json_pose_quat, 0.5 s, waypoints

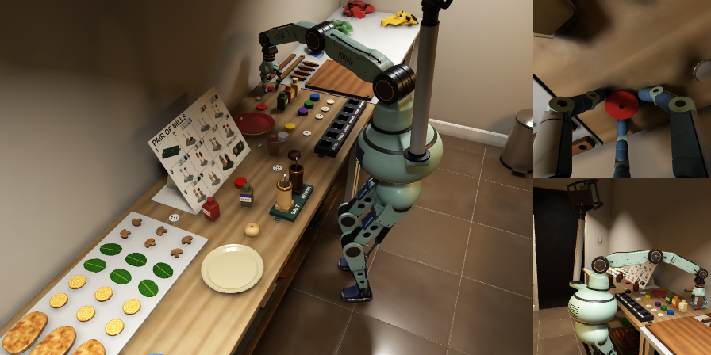R 464 -508 17, 1 0 -100, 99 13 1, 54, tips 0 -34 147, 31 17 147, -31 18 146. Base. Camera 377 1540 1088, 4 -78 -63, -100 -4 -1
{"arm": {"position": [0.464, -0.508, 0.017], "rotation": [0.003, 0.659, 0.752, 0.001], "gripper": 0.054, "thumb": [0.000, -0.034, 0.147], "index": [0.031, 0.017, 0.147], "middle": [-0.031, 0.018, 0.146]}, "base": [0.000, 0.000, 0.000]}

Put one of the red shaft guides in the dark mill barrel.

{"arm": {"position": [0.464, -0.509, 0.017], "rotation": [0.004, 0.660, 0.752, 0.001], "gripper": 0.031, "thumb": [0.000, -0.025, 0.146], "index": [0.022, 0.012, 0.145], "middle": [-0.023, 0.013, 0.145]}}
